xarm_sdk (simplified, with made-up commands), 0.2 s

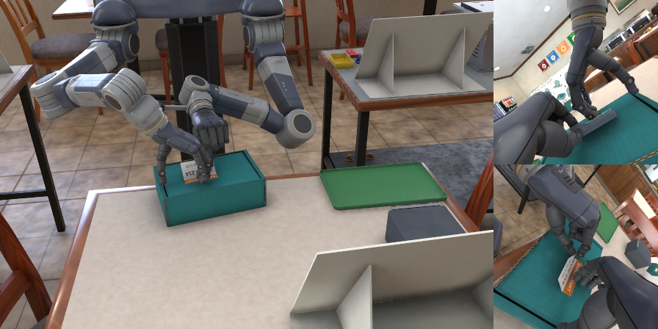R 555 -40 851, 11 -8 -99, -19 98 -10, 68, tips 15 5 125, 21 88 125, 4 89 125, -12 89 122, -28 91 109. L 501 24 851, 61 10 -79, -76 -20 -62, 0, tips 16 -48 121, 16 -56 125, 7 -45 63, -10 -43 56, -22 -42 50. Base. Camera 1527 30 1428, -86 7 -50, 10 99 -4
right.set_servo_cartesian([555.3, -39.8, 850.6, -174.4, 5.1, -168.4])
right.set_gripper_position(603)
right.move_thumb(15.3, 4.9, 124.9)
right.move_index(20.9, 87.7, 125.1)
right.move_middle(4.2, 88.5, 125.1)
right.move_ring(-12.2, 88.8, 121.5)
right.move_little(-27.5, 90.6, 108.7)
left.set_servo_cartesian([500.7, 24.4, 851.5, -141.9, -2.7, -77.7])
left.set_gripper_position(0)
left.move_thumb(16.2, -48.4, 121.3)
left.move_index(16.1, -56.3, 124.7)
left.move_middle(6.7, -44.6, 63.1)
left.move_ring(-9.8, -43.0, 55.8)
left.move_little(-22.0, -41.8, 50.5)
base.move(0.0, 0.0, 0.0)

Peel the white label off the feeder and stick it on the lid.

right.set_servo_cartesian([554.9, -40.6, 845.3, -174.1, 5.0, -168.4])
right.set_gripper_position(602)
right.move_thumb(15.2, 4.7, 124.6)
right.move_index(21.1, 88.1, 125.2)
right.move_ring(-12.2, 88.7, 121.6)
right.move_little(-27.6, 89.9, 108.6)
left.set_servo_cartesian([500.5, 24.3, 850.3, -142.0, -2.6, -77.7])
left.set_gripper_position(1)
left.move_thumb(21.9, -76.4, 104.2)
left.move_index(23.2, -24.3, 106.3)
left.move_middle(6.6, -44.6, 62.9)
left.move_ring(-9.9, -43.2, 55.6)
left.move_little(-21.7, -41.8, 50.4)
base.move(0.1, 0.1, 0.0)
